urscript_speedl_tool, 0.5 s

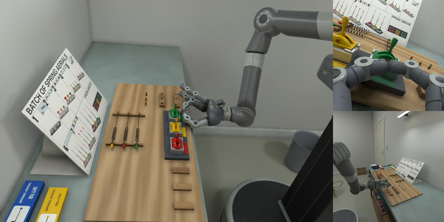R 120 648 857, -100 -4 -6, -5 -34 94, 0, tips 0 -12 157, 30 112 168, 0 7 159, -30 117 164. Base. Camera 708, 5 60 80, 100 -8 0

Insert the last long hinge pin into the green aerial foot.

speedl(in_tool([0.000, -0.001, 0.004, 0.00, 0.00, 0.00]), a=5)
rq_move(255)
set_thumb([0.000, -0.002, 0.001])
set_index([0.000, -0.008, 0.009])
set_middle([0.000, 0.005, 0.003])
set_ring([0.000, -0.001, 0.002])
set_base([0.000, 0.000, 0.000])
